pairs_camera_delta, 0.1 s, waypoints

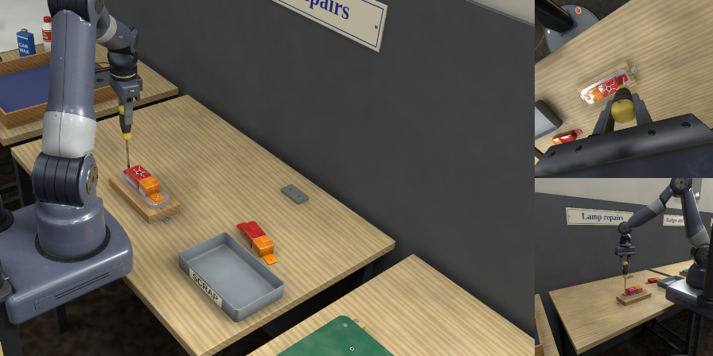R -383 -167 1765, -8 81 58, -48 -54 69, 31. Base. Camera 1136, 8 -82 -57

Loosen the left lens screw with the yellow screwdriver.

position x=+2 y=+0 z=+0 rotation rx=-3.4 ry=+34.3 rz=+24.0 grip=-10 | base forward=+0 left=+0 turn_left=+0.0
